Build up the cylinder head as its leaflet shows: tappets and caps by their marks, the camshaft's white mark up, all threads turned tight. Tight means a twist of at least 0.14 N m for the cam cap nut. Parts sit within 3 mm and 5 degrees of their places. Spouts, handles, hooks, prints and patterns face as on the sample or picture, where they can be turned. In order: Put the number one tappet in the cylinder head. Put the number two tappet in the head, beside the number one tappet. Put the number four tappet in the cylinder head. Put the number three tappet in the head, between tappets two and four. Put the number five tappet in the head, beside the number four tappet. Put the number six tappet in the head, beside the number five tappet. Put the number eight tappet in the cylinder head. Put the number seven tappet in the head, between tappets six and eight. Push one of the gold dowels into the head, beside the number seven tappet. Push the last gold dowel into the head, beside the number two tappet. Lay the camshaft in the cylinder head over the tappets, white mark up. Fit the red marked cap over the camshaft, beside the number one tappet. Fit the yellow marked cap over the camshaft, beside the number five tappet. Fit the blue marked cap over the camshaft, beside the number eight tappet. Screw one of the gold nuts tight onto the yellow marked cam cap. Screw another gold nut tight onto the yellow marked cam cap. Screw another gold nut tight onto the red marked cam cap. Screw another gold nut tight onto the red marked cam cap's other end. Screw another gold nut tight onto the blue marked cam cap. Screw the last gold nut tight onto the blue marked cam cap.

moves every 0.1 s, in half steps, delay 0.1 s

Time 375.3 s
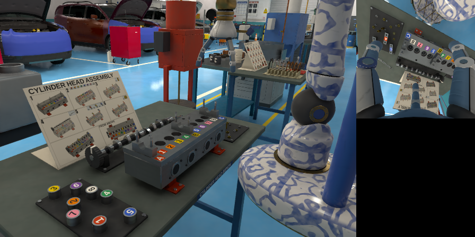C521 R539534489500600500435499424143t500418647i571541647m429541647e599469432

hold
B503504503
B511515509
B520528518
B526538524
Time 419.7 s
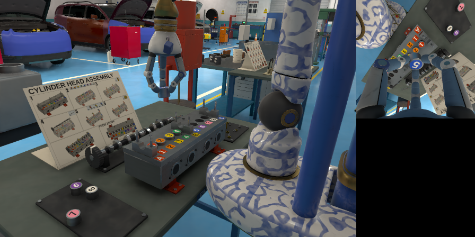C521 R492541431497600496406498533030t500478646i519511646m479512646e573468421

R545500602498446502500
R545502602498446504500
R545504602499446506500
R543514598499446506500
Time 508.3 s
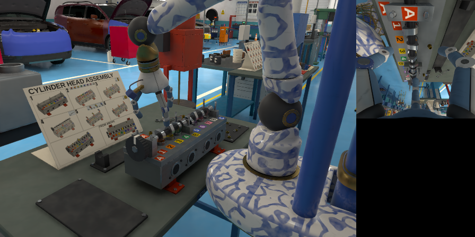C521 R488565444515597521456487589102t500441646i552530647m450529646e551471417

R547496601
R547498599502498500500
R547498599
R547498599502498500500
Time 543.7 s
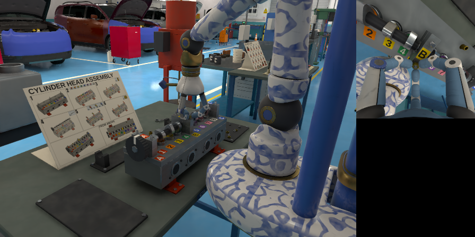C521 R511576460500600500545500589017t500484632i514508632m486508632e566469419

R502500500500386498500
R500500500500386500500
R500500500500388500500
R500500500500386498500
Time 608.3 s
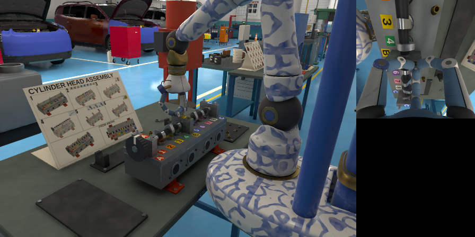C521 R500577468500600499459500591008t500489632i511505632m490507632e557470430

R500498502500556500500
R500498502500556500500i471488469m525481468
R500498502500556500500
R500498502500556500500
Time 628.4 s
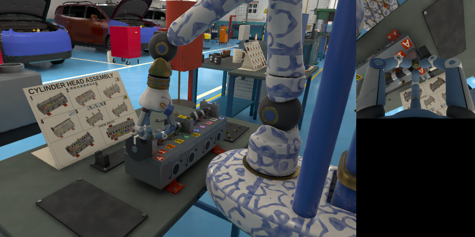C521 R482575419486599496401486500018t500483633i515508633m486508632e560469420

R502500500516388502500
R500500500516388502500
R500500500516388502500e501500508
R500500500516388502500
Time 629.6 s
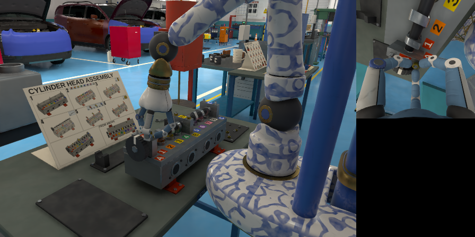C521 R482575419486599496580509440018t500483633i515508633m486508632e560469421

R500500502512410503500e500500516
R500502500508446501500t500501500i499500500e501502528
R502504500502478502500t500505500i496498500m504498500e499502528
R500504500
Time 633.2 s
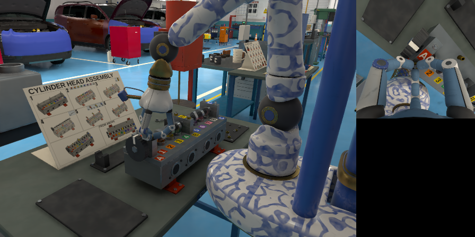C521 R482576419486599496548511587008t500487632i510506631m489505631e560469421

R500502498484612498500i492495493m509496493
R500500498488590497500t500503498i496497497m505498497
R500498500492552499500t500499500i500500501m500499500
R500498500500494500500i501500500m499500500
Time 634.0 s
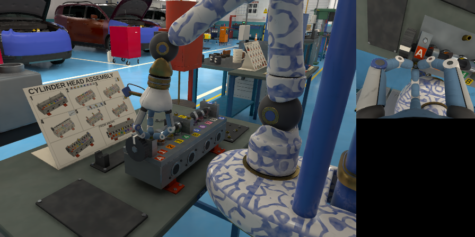C521 R482575419486599496566513574013t500485632i511507632m487507632e560469420

R500500500516386502500i502501500m499501500
R500500500516386502500
R500500500516388502500t500499501i502501501m499501501
R500498500514388502500
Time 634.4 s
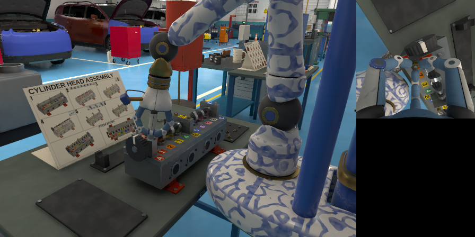C521 R482575419486599496488502599017t500483632i514508632m486508632e560469420

R500500502514388502500
R500500502517388504500
R500500500517388504500
R500500500516388502500
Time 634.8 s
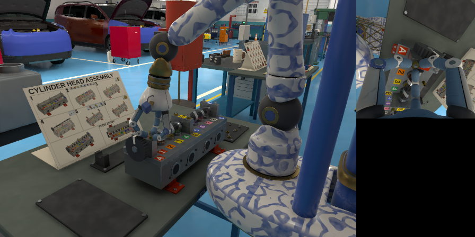C521 R482575419486599496420491559018t500483633i515509633m485508633e560469420

R500500500516388502500
R500498500516388502500
R502498500516388502500
R500500500516388502500
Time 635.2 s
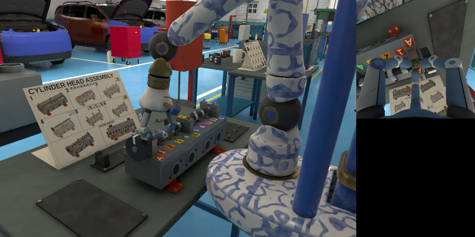C521 R482575419486599496403486480018t500483633i515509633m485508633e560469420

R500500500515386504500
R500500500514386502500
R500500500516388502500
R500500500517388504500
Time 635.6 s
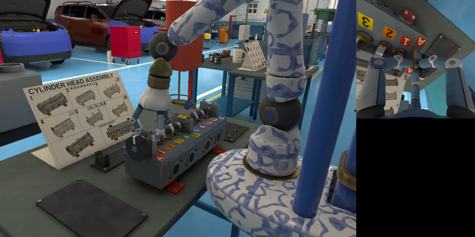C521 R482575419486599496451490414018t500483633i515509633m485508633e560469420

R500500500517388504500
R502500500516388502500e501500508
R500500500516388502500
R500498502517388504500
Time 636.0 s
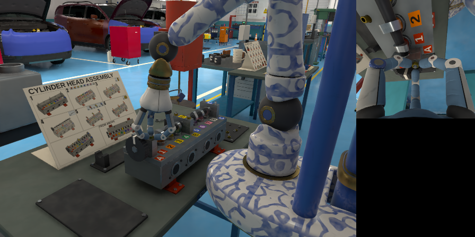C521 R482575419486599496530501404018t500483633i515509633m485508633e560469421

R500500498517386504500
R500500500514388502500
R500500502514388502500
R500502500512412503500e500500516
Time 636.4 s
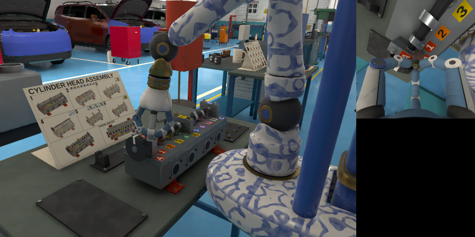C521 R482575419486599496590511458018t500483633i515509633m485508633e560469421

R502504500508446501500t500501500m501500500e497502530
R500504502504476502500t500505500i496497500m505498500
Re498502522
R500502498t500505500i496497500m505497500
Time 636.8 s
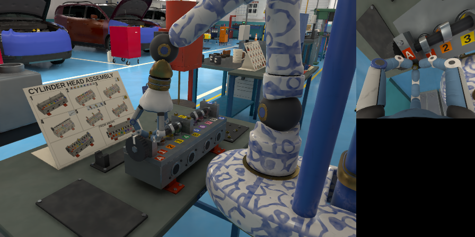C521 R482576419485599496599514493014t500485633i513507633m487507633e560469425

Rt500502498i498499498m502498498
Rt500504496i495497496m505496495
Rt500507494i491495493m509494492
Rt500508495i491495493
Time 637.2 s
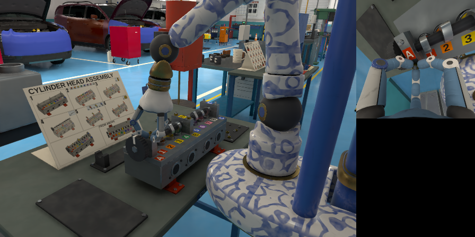C521 R482576419485599496599515493010t500486632i511506632m489507632e560469427

R500500500496530498500
R500500500490574497500m508494494
R500498500486602498500i493496495
R500498500484610498500
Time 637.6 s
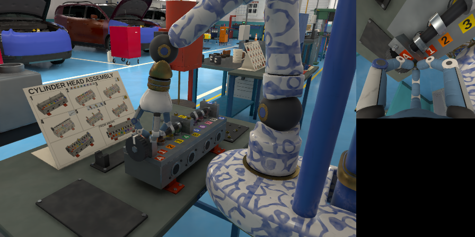C521 R482576419486599496590512459009t500487631i510506631m490507632e559469426

R500498500484612498500
R500498500483612496500t500506496m509493492
R500498500483612496500
R500498500484614498500
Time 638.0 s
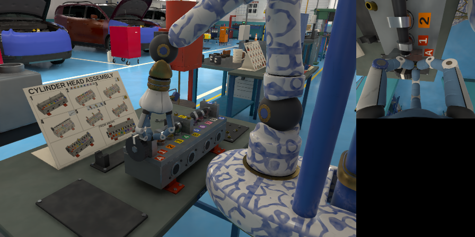C521 R482576419486599496531501405009t500488631i510506631m489507632e559469423

R500498500486612498500
R500498502483612496500
R500500502483612496500
R502500500483614496500i491496493m507492493
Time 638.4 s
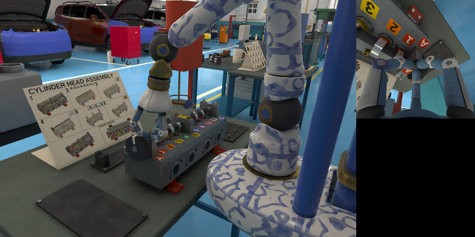C521 R482576419486599496452489413009t500487631i511506632m490507631e559469422

R502498500483614496500
R502498502483612496500
R502498502484612498500
R502498502484614498500
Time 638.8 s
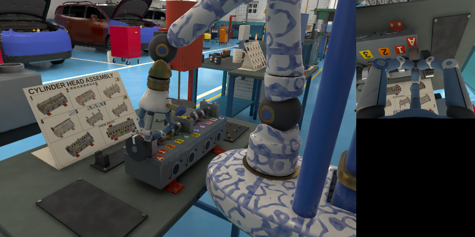C521 R482576419486599496404486478009t500488632i510506631m489505631e559469422

R502500502483614496500
R502500502483612496500m509495495
R502498500484612498500
R502498500484614498500
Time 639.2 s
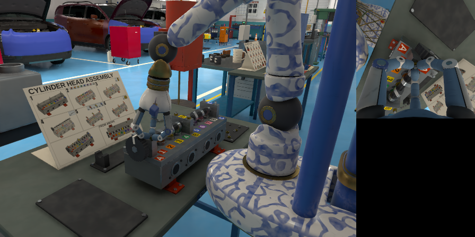C521 R482576419486599496419491558008t500487632i510506631m489505631e559469422

R502500500483612496500
R502500500483612496500
R500500500484612498500
R500500500484612498500
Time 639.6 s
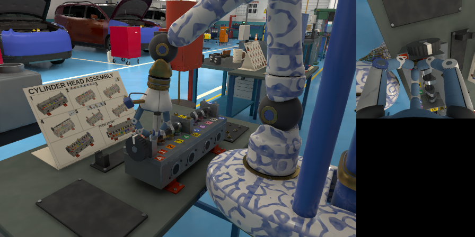C521 R482576419486599496488503599008t500487632i510506631m489505631e559469421

R500500498484612498500i493494494m508496494
R500500500484612498500
R500500500484614498500
R500500500483612496500i494495495m508497495
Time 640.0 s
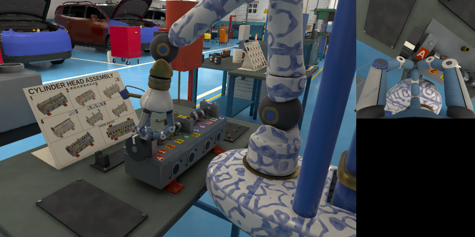C521 R482576419485599496564513576008t500487632i510506631m489505631e560469420

R498500500488590497500t500503498i497497498m504498498
R498498500494554499500t500500499i500500501m500500501
R498496500500494500500t500499500i501500500m499500500
R498496500508434501500t500498500i502501500m498501499
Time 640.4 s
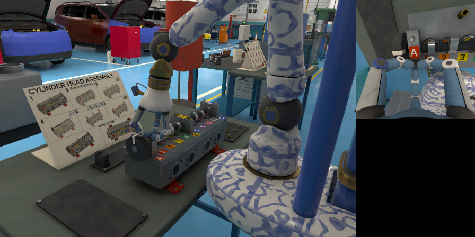C521 R482576419485599496594515532009t500487631i510506632m489505632e560469420

R500498500514400502500t500497500i503501499m498501499
R502498500517388504500t500497500i503502500m498501499
R502500500517388504500m498502500
R500500500516388502500t500499501i502501501m498502501
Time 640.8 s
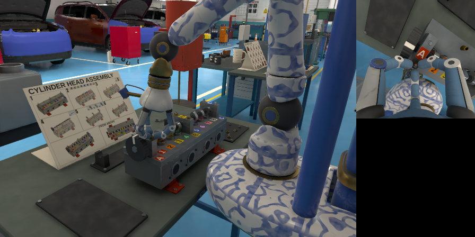C521 R482575419485599496548511587015t500484632i513507631m487506631e560469420

R500500500516388502500t500499501m499502501
R500500500514388502500i501501501
R500500500514388502500
R500500500516388502500
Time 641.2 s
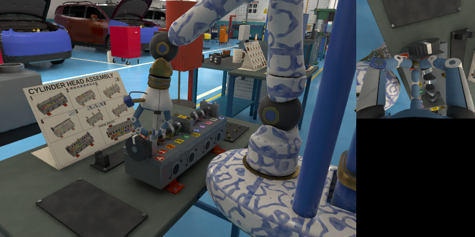C521 R482575419486599496469500595018t500483632i514508632m485508632e560469420

R500500500517386504500
R500498500517386504500
R500498500516388502500
R500500500516388502500
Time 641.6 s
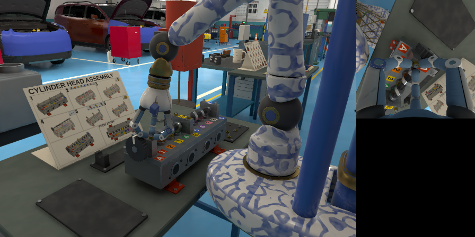C521 R482575419486599496409489541018t500483633i514509632m485508632e560469420

R500500500516388502500
R500500500516388502500
R500500500516388502500
R500500502514388502500
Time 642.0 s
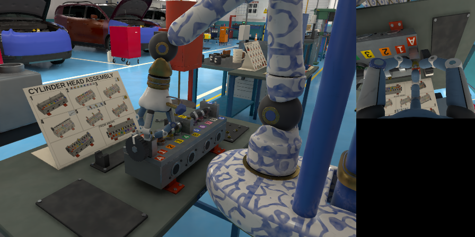C521 R482575419486599496410486460018t500483633i514509632m485508632e560469420

R500500502514388502500
R500500500517388504500
R500500500517386504500
R502498500516386502500
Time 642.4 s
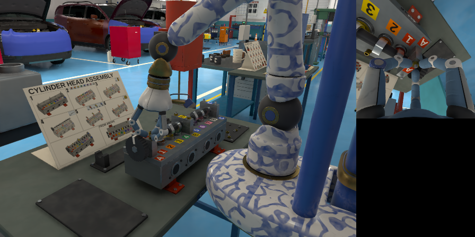C521 R482575419486599496469492405018t500483633i514509632m485508632e560469420

R500500500516388502500
R500500500517388504500e503500506
R500500500517388504500
R500498502517386504500
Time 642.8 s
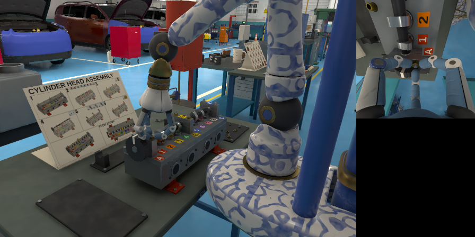C521 R482575419486599496548504413018t500483633i514509632m485508632e560469421

R500500500516386502500
R500500500516388502500
R500502500512412501500e500502516
R502504500506448501500t500501500e499502528
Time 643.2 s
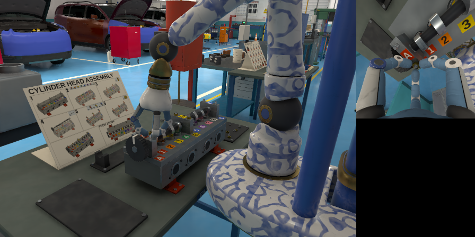C521 R482575419486599496596513476018t500483633i514509632m485508632e560469421

R500504502502478502500t500505500i496498500m504498500
R500504500e498502522
R500502498500498500500t500505500i496497500m504498500
Rt500499500i499499500m500500501
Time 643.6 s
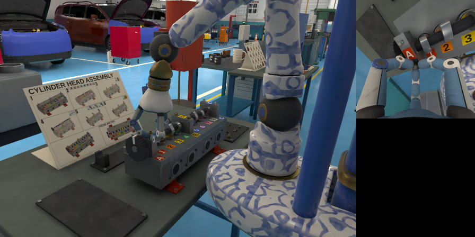C521 R482576419485599496599514492012t500487633i512507632m488507632e560469426

Rt500502498i497498497m504498497
R500502500t500506496i493496495m508495494
Rt500508495i490494493m510494492
hold
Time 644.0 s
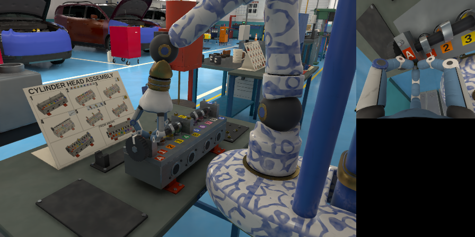C521 R482576419485599496599514493010t500487632i511507632m489507632e560470427

R500500500496530498500e500500502
R500500500490574497500
R500500500486602498500
R500500500486612498500
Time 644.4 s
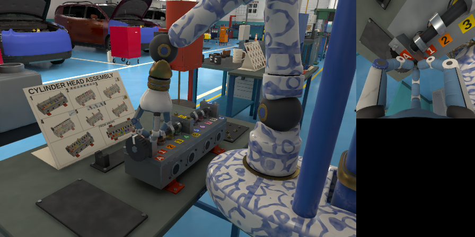C521 R482576419486599496591511459010t500487632i511507632m489507632e559470427

R500500500484614498500
R500500500484612498500
R500500500484612498500
R500500500483612496500
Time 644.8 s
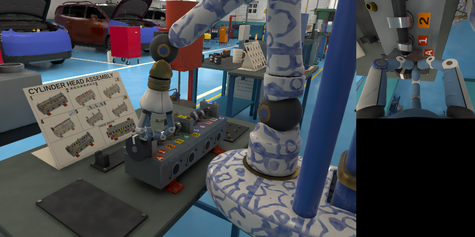C521 R482576419485599496531501405010t500488632i511507632m489507632e560469423

R500500500483612496500
R500500500484612498500i490494492m509492493
R500500500484612498500
R500500500483612496500
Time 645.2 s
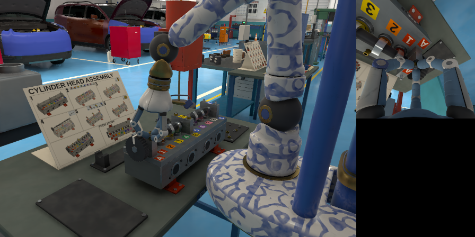C521 R482576419485599496451489413010t500488631i511507633m489507632e560469422

R498500500483612496500
R498500502483612496500
R500500502484612498500
R500502502484612498500
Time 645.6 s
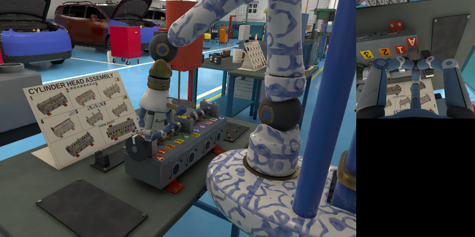C521 R482576419486599496403486478010t500487632i511506632m489507632e559469422

R500502502483614496500
R500500502483614496500
R500500500484612498500
R500500500484612498500
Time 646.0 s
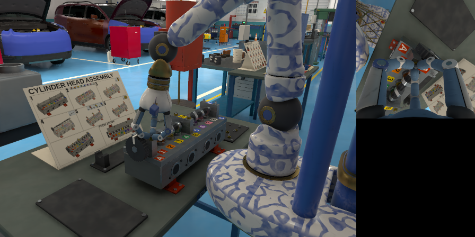C521 R482576419486599496419491558008t500488632i510507632m489504631e559469421

R500500500484612498500
R500500500483612496500t500506497m509497494
R500500500483612496500
R500500500484612498500
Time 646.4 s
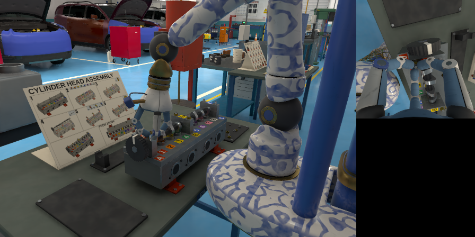C521 R482576419486599495488503599008t500488632i510507632m489504631e560469421

R500500500486612498500
R500500500486612498500
R500500500483612496500
R498500500484612498500t500506496i492494493m509498494
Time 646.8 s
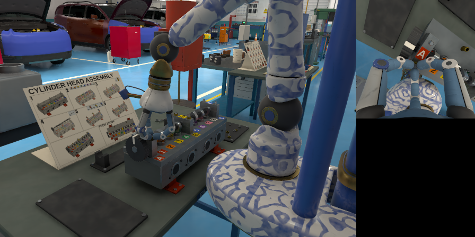C521 R482576419485599496564513576008t500488633i510507632m489504631e560469420

R498500500488590497500t500503498i496497497m504499497
R498498500492552499500t500499500i500500501m500499500
R498496500500496500500i501501500m499500500
R500496500508438503500t500498500i502501500m498501500
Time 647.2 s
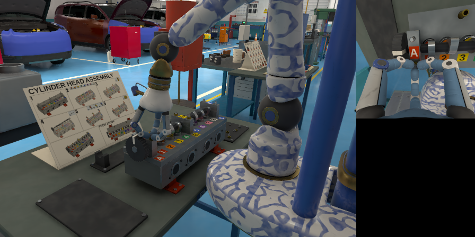C521 R482576419485599496593515532009t500488632i509507632m489504632e560469420

R500498500514404502500t500497500i503501500
R500498500516394502500t500496500i503502500m497502500
R500498500514394502500i503501500m498502500
R502500500514392502500i503501501m499502501
